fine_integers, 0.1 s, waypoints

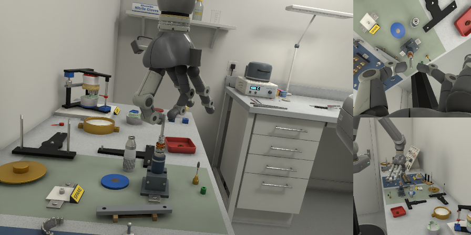R 479 -36 1019, -2 -5 -100, -34 -94 5, 21, tips 0 -24 158, 30 125 156, 0 21 160, -30 124 157. Camera 293 502 1181, 28 -92 -26, -94 -32 13
47866,-3633,101892,30417,-5371,-103,2135,0,-2379,15825,3034,12507,15639,0,2086,16001,-3034,12439,15710

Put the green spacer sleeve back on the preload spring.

47393,-3794,103892,30395,-5459,-112,2160,0,-2406,15828,3034,12424,15639,0,2158,15966,-3034,12377,15736
